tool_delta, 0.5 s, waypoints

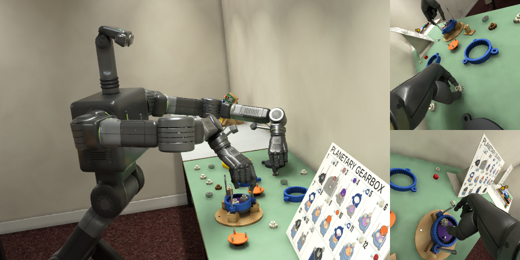R 95 524 1254, 2 100 -5, 71 -5 -70, 28, tips 16 18 124, 15 78 124, 7 44 71, -10 41 61, -22 40 56. L 254 605 1580, -1 100 -5, 27 5 96, 5, tips 15 -31 125, 16 -59 126, 6 -43 74, -10 -40 66, -21 -39 59. Base. Camera 628, -3 24 97, 99 12 0

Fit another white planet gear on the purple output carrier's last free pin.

R423559480503503461492t500504501i500494501m499500503r500500503l500500502 L501500500500500500495t501491498i501508497m500500495r500500495l501499497 B500500500
